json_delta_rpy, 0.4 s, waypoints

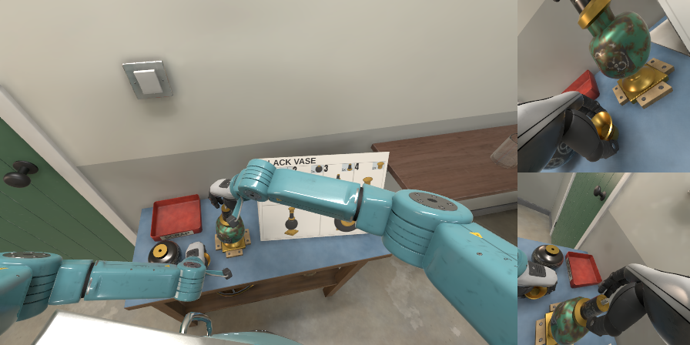R 428 154 948, 0 0 -100, 50 86 0, 45, tips 15 16 124, 24 77 125, 7 77 125. L 327 228 757, 0 0 -100, -87 -49 0, 31, tips 15 -23 124, 25 -69 126, 7 -70 126. Base. Camera 108 12 1494, 65 10 -75, 15 -99 0

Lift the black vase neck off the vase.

{"right": {"position": {"x": -0.2, "y": -0.1, "z": -6.0}, "rotation": {"roll": 0.1, "pitch": -0.1, "yaw": 0.0}, "thumb": {"thumb_x": 0.0, "thumb_y": 1.4, "thumb_z": 0.0}, "index": {"index_x": 0.0, "index_y": -1.4, "index_z": 0.0}, "middle": {"middle_x": 0.0, "middle_y": -0.5, "middle_z": 0.3}}, "left": {"position": {"x": 0.1, "y": 0.2, "z": 0.0}, "grip": 0.71, "thumb": {"thumb_x": 0.0, "thumb_y": 19.3, "thumb_z": 0.1}, "index": {"index_x": -1.2, "index_y": -18.7, "index_z": -0.2}, "middle": {"middle_x": -0.1, "middle_y": -18.1, "middle_z": -0.2}}, "base": {"forward": -0.1, "left": 0.1, "turn_left": 0.0}}
